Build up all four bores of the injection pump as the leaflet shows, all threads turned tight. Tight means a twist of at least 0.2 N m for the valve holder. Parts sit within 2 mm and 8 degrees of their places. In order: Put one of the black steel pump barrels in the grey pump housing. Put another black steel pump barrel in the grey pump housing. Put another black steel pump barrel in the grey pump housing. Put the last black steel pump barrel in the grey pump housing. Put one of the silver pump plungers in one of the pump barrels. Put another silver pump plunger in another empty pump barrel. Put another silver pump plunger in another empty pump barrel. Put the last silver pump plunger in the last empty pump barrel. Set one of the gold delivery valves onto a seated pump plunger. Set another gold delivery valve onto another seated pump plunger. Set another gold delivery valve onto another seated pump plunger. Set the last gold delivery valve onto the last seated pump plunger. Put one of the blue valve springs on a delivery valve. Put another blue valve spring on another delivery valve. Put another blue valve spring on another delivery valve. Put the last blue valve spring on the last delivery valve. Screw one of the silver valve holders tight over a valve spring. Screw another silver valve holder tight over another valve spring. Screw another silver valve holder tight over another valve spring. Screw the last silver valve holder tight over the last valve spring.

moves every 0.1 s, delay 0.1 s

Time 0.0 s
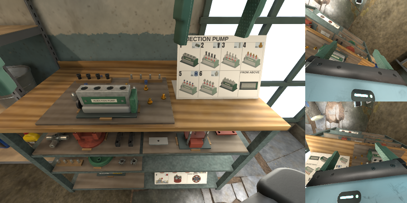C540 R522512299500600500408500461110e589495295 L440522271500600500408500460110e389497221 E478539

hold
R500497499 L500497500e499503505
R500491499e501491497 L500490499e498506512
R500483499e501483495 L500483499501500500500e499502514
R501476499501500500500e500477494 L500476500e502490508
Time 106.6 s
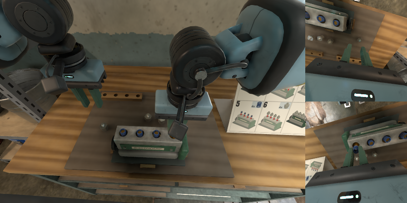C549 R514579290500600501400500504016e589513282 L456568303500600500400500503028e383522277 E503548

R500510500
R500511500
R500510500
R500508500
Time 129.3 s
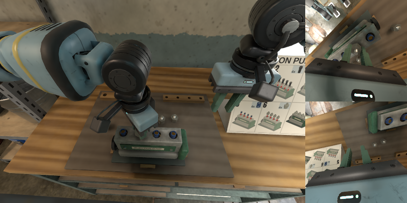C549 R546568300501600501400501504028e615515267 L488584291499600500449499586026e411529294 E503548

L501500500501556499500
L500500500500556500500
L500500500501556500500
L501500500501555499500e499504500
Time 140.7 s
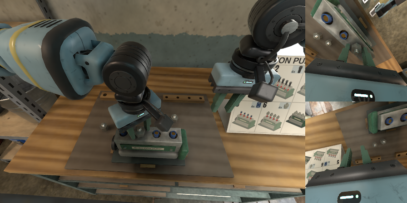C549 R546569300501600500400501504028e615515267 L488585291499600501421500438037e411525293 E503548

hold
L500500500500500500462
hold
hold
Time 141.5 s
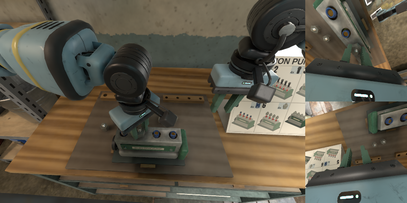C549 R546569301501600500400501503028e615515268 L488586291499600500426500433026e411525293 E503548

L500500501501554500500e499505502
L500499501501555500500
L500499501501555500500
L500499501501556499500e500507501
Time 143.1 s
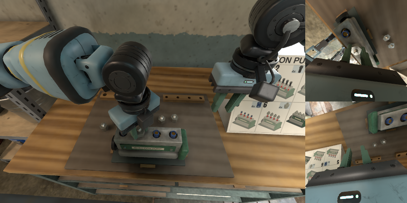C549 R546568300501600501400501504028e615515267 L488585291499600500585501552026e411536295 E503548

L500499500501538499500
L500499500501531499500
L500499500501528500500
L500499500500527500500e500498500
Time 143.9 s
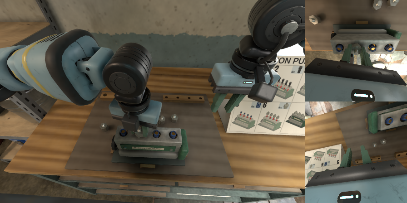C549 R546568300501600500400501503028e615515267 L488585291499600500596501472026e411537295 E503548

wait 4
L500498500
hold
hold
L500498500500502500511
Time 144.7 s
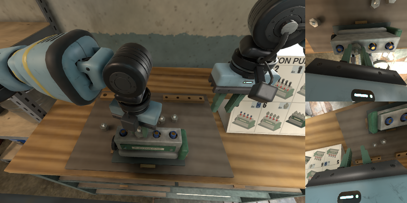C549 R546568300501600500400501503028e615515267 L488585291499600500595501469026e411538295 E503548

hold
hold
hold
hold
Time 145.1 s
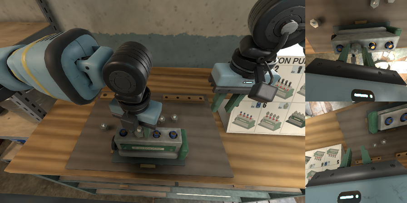C549 R546568300501600501400501504028e615515267 L488585291499600500595501468037e411537295 E503548

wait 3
L500501500
hold
L500501499
hold
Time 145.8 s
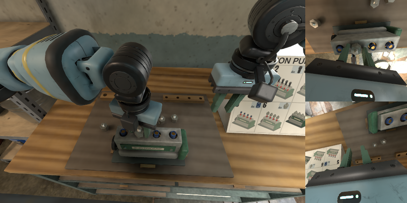C549 R546568300501600500400501504028e615515267 L488585291499600500595501467037e411538295 E503548

L500500500
L500497500
L500485500
R499501501500499500513 L498472502500499500503
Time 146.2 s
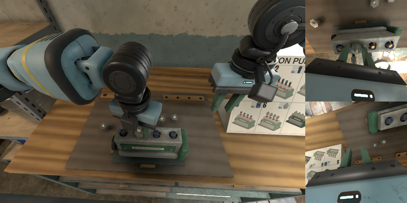C549 R546568300501600500400501504028e615515267 L488584290499600500595501467037e412537295 E503548

R491504504500493500500 L488464507500493500500
R482508509500487500500 L478465511500484500500
R473512514500484500500 L482479508500468500500e483483492
R467515517500483500500 L493493503500453500500e493485495
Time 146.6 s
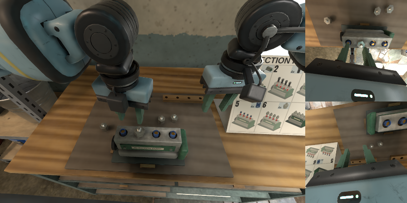C549 R540571303501600500400501491041e611516271 L482570294500600500599500485040e407530293 E503548

R466518518500483500500 L500500500500446500500e497489497
R466519518500483500500 L501500500500445500500
R466522517500483500500 L500501500499445500500
R467523516500483501500e469512518 L500500500500445500500e499489497
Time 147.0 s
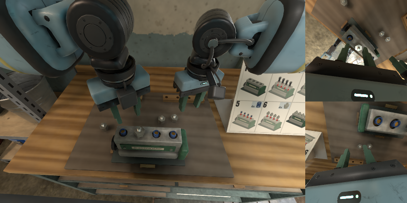C549 R525578311502600500406501465041e598519281 L482569294499600500580500560040e405525291 E503548

R469526516501483501500e471512515 L500500500500445500500
R472528515501483500500 L501499500500445499500
R476532512500483500500 L500500500500444499500
R481533510500483500500 L500501500499445500500e499488496
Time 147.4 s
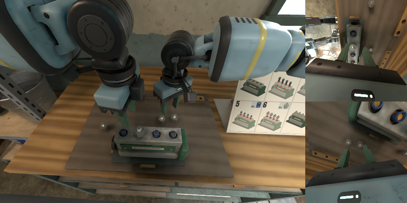C549 R512590317502600500418501442041e584525288 L482569294500600501510499600040e405521290 E503548

R489529506500483501500 L500500500499445500500
R495521502501485501500 L497500501500447500500
R499512500501491500500 L480503510500461500500
L462507519500476500500e466506486
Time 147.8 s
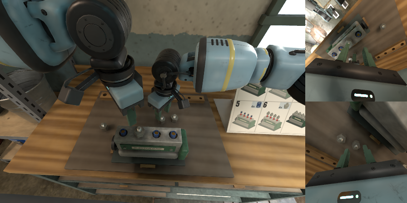C549 R508602319501600500434501425041e578533291 L480569294499600501437499577040e404516288 E503548

L453515523500483500500e462511483
L455523522500484500500e465517484
L461531520499484500500e470520486
L465537518500485500500
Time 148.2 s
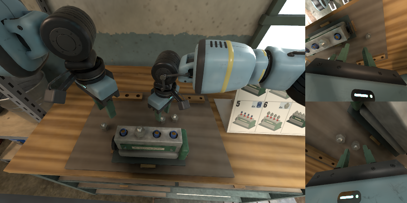C549 R508602319501600501435501424041e578534291 L459578305500600500416500555040e386523280 E503548

L471543514500485501500
L478545510500485500500
L488541506500484500500
L495531503500485500500e500510501
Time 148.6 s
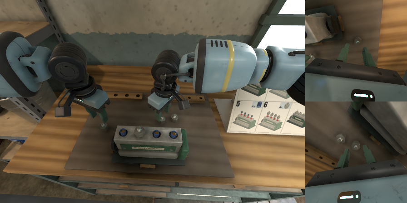C549 R508601319501600501435501424041e578533291 L449595309500600499407500537040e380530277 E503548

L499517501500491501500e502504502
hold
L500501499500500500500
L500499500
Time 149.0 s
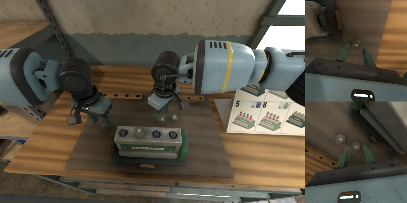C549 R508602319501600501435501424041e578534291 L449602310499600499403499526040e380534277 E503548

R500501500
R500511501500499500500
R500521501
R500522501500499501500
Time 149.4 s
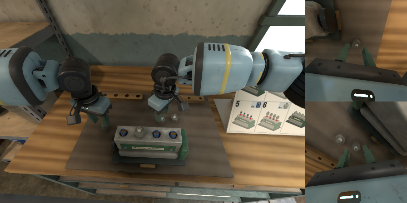C549 R508605320501600501435501424041e578535291 L449602310499600499403499526040e380534277 E503548

R500517500
R501509500500500500500
hold
hold
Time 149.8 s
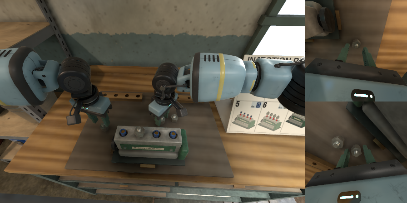C549 R508611320501600500436501423041e577539291 L449602310499600499404499526040e380534277 E503548

R500500500500500500460
hold
hold
hold
hold
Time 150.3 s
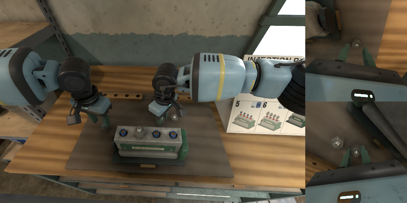C549 R508611320501600500436501423027e577539291 L449602310499600499404499526040e380534277 E503548

hold
R500486500500496500500
R499471499500492500500
R498459495500491500500
R498455490500490500500e504473496
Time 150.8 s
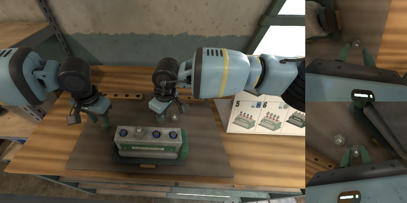C549 R508605319501600500440501420027e578536291 L449602310499600499404499526040e380534277 E503548

R497453485500490500500
R495456478500490500500
R493461471500491500500
R492468465500491500500
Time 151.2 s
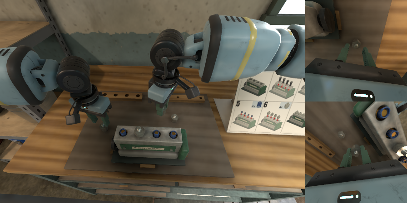C549 R506585313500600501453501412027e579525289 L449601309499600499404499526040e380534277 E503548

R491477460500491500500
R491487459499491499500e496486497
R493499468499490500500
R495507480499491500500
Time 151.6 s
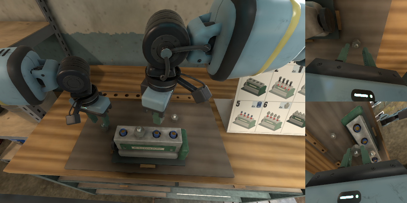C549 R503575296501600501465501406027e579518287 L449602310499600499404499526040e380534277 E503548

R498507491499495500500
R499502497500498500500
hold
R500500500
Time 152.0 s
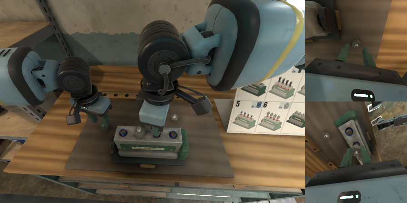C549 R501577291500600501474501404027e578518288 L449602310499600499404499526040e380534277 E503548

hold
R500503500
R500505499
R499506499
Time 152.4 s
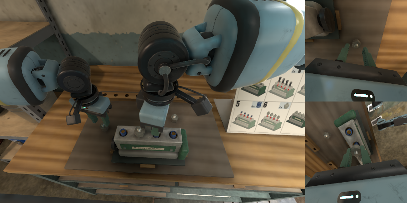C549 R501577291500600501474501403027e578519288 L449602310499600499404499526040e380534277 E503548

R499506500
R500507501
R501507500
R501504500
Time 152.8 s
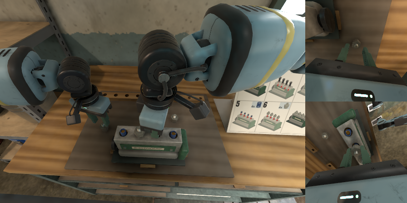C549 R501580291500600501474501403027e578520288 L449602310499600499404499526040e380534277 E503548

hold
hold
R500501501
R500503501
R500504500
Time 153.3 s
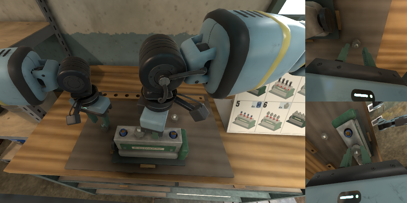C549 R501582291500600501474501403027e578521289 L449602310499600499404499526040e380534277 E503548

R500505500
hold
hold
R500501500500523500500
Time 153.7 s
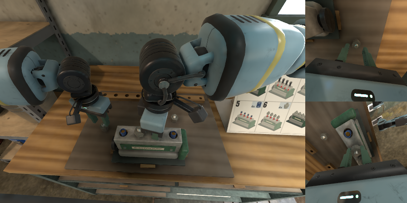C549 R501583291500600501474501403027e578522289 L449602310499600499404499526040e380534277 E503548

R500501500500547500500e499489497
R500501500500555500500
R500501500500556500500
R500501500500556500500
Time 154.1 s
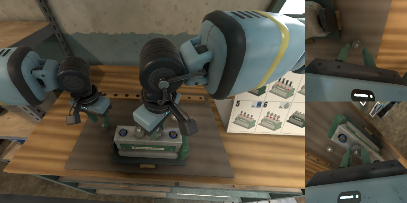C549 R501583291500600501428501431027e577518288 L449602309499600499404499526040e380534277 E503548

R500501500500556500500e496489497
R500501500500556500500
R500502500500556500500e496487496
R500502500499556499500
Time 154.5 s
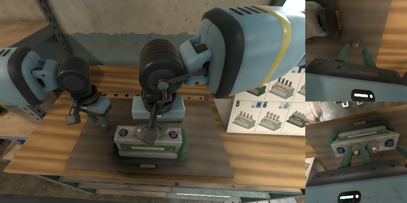C549 R501583291500600501402500518027e576513286 L449602310499600499404499526040e380534277 E503548

R500502500499556500500e495486495
R500502501500556500500
R500502501500556499500
R500502501500556499500
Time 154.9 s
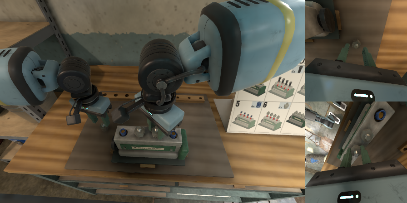C549 R501583291500600501439499579027e575508285 L449602310499600499404499526040e380534277 E503548

R500502501500555500500e493484493
R500502501500556500500
R500502501499556499500
R500502501499556500500
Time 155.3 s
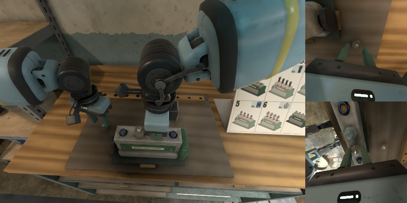C549 R501583291500600501528499596027e572501281 L449602310499600499404499526040e380534277 E503548

R500502501500556500500e490483491
R501502501500556499500
R501502501500556499500
R501502501500556499500e486482488
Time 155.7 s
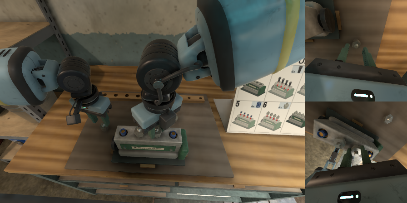C549 R501583291500600501585500553027e569495278 L449602310499600499404499526040e380534277 E503548

R501502501500556499500
R501502501500556499500
R501503501500556499500
R501503501500556499500e479482483
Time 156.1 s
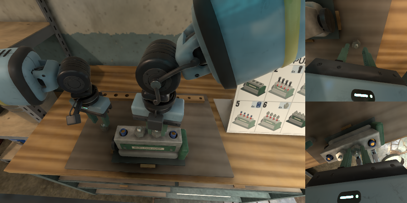C549 R501583291500600501596500473027e564487273 L449602310499600499404499526040e380534278 E503548

R501503501500555499500
R501503501500552499500e490494493
R501503501500545499511e502503504
R501503501500526500500
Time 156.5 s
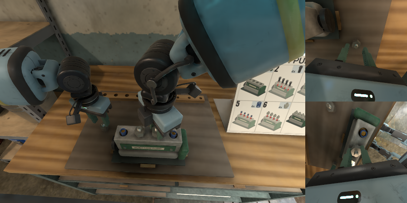C549 R501583291500600501546501411027e558481267 L449602310499600499404499526040e380534278 E503548

R500502500500509500500
hold
hold
hold
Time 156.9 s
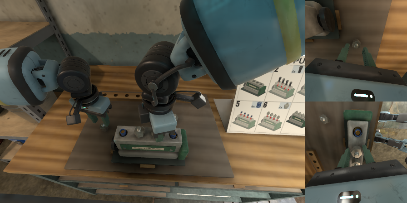C549 R501584291500600501524501403038e558482267 L449602310499600499404499526040e380534277 E503548

hold
R499500499499476500500e522522520
R499499498499453500500e540544537
R501500501500445501500e537549535
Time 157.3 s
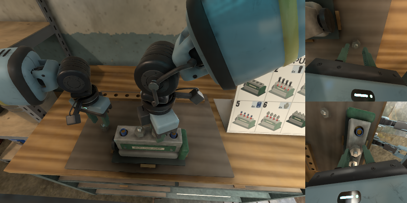C549 R501584290501600500555500417038e566491275 L449602310499600499404499526040e380534277 E503548

R500499502501445501500
R499500500500445500500
R499499499500444500500
R500500500500444500500
